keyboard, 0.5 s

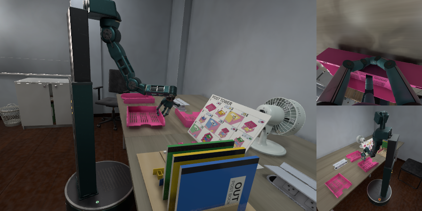R 53 406 1181, -33 92 20, -33 9 -94, 5, tips 0 -4 150, 7 4 152, -18 10 153. Base. Camera 1211, 2 27 96, 100 -7 0

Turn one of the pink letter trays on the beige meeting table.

> d1 f8 s1 j1 z25
